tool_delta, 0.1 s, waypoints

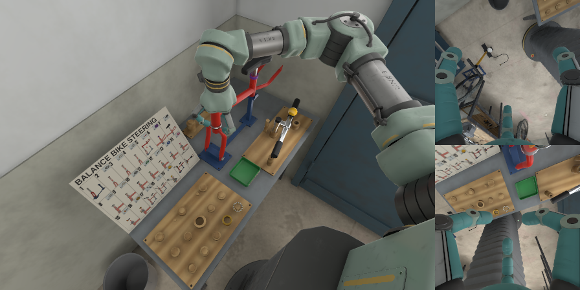R -11 514 426, 0 100 0, 100 0 1, 49, tips 0 -34 135, 28 16 133, -27 16 133. L -306 303 -157, 0 100 0, 57 0 82, 142, tips 0 82 147, 71 -41 147, -71 -41 147. Base. Camera 897, -3 82 57, 100 3 0

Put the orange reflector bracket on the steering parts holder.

R581491469500500503491t500501499i496499498m503498498 L501500500 B499500500
